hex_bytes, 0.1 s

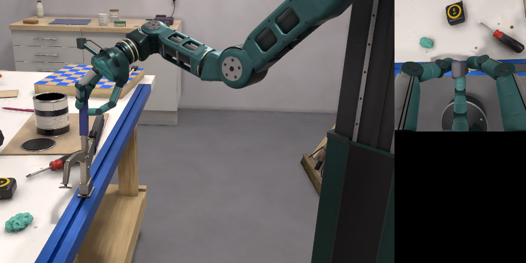R -265 347 1068, -57 81 -14, 45 45 77, 20, tips 0 -17 150, 17 10 153, -16 9 151. Camera 1440, 1 36 93, 100 -2 0

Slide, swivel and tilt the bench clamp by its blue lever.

7707388248008007FFFA58008197EA7D17E27D38257E57CE
